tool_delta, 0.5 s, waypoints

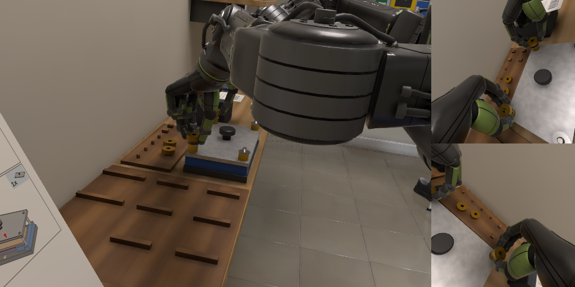R 23 249 879, 0 100 0, -100 0 6, 19, tips 13 29 124, 24 63 125, 6 61 124, -10 40 61, -21 40 55. L -14 250 699, 0 100 -1, 62 -1 -78, 19, tips 17 -28 124, 24 -61 125, 6 -64 125, -10 -40 59, -21 -40 54. Base. Camera 327, 3 35 93, 100 -10 0

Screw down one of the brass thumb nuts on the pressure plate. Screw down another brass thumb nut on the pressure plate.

R500502499500499600485t504515496i499494498m500496498r500500496l500501497 L500500500501501599485t497488496i499505499m500505498r500499497l500499498 B500500500
